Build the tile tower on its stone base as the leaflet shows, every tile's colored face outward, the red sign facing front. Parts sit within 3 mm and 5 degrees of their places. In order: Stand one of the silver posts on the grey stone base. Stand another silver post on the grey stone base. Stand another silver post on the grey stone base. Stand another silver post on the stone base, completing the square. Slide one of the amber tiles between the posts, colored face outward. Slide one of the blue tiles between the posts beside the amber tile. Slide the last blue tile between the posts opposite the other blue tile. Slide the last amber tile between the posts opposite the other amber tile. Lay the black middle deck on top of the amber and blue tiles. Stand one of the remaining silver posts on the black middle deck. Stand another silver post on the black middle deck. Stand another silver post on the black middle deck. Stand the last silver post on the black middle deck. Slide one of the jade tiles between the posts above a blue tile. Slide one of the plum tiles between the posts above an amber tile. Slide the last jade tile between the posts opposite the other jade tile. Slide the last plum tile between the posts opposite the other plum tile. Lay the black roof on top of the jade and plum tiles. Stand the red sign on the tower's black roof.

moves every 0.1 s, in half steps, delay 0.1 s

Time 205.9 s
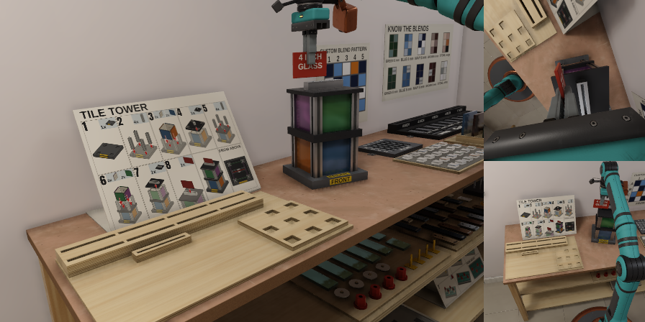C516 R551511515499600499464500593004

R546506558
R527510533502502499500
R512510514
R505506504
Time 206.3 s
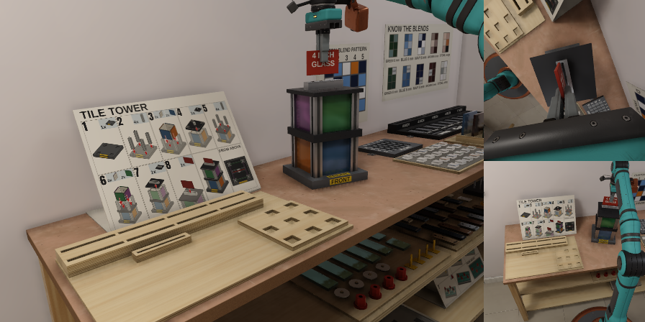C516 R559512525499600500465500594004

hold
hold
hold
R502506499
R502516499
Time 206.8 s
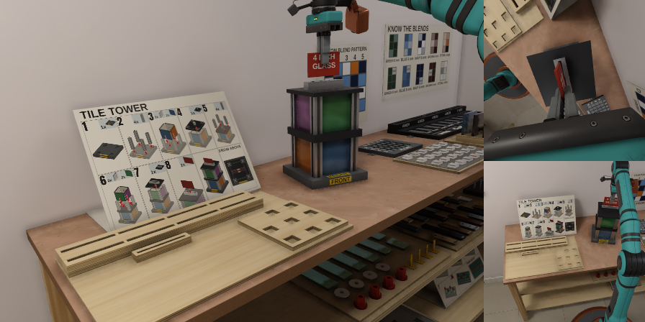C516 R559513525500600500465500594004

R502526499
R500530500
R500528500
R500524500
